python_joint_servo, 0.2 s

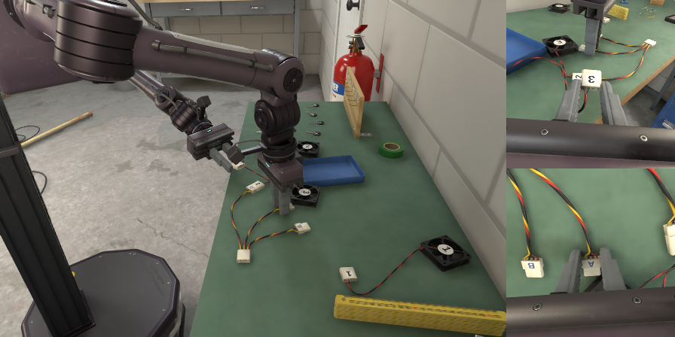R joints 103 93 -122 95 -68 -3 103, 356 -537 15, 4 -1 -100, 20 98 -1, 22. L joints 42 -6 -91 71 -6 -2 -139, 345 -374 41, 8 -96 -27, -100 -8 -1, 23. Torso joints 725. Camera -35 -1025 491, 47 71 -52, 82 -57 -3
right.servo_j([1.794, 1.624, -2.134, 1.654, -1.192, -0.058, 1.796])
right.gripper.move(0.022)
left.servo_j([0.728, -0.104, -1.585, 1.237, -0.105, -0.033, -2.426])
left.gripper.move(0.023)
torso.move(0.725)

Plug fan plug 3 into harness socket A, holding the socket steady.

right.servo_j([1.793, 1.623, -2.135, 1.653, -1.190, -0.057, 1.796])
right.gripper.move(0.000)
left.servo_j([0.729, -0.105, -1.585, 1.236, -0.106, -0.033, -2.426])
left.gripper.move(0.000)
